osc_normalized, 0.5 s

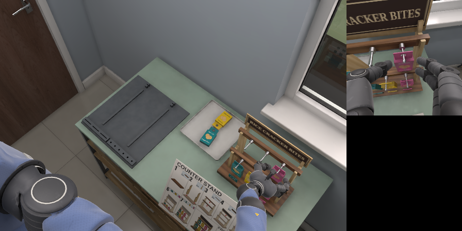R 669 -715 275, 74 -21 -64, -36 -93 -11, 59, tips 0 -41 176, 15 40 178, -15 40 178. Base. Camera 19 -694 1620, 43 31 -85, 52 -85 -4

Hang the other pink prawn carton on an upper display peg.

[-0.044, 0.010, 0.034, 0.000, 0.000, 0.000, 0.22, 0.000, 0.000, 0.000, 0.000, 0.000, 0.000, 0.000, 0.000, 0.000, 0.000, 0.000, 0.000]
